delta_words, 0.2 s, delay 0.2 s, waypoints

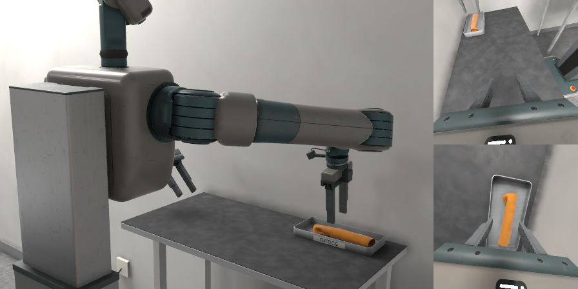R 388 585 1582, 8 99 10, 62 -13 77, 74. L -111 578 1802, 53 71 -47, -66 0 -75, 60. Base. Camera 677, 0 22 98, 100 0 0

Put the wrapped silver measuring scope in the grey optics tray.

R left 27 up 63 near 35 tipaway 0 open 6 L left 1 B500500500
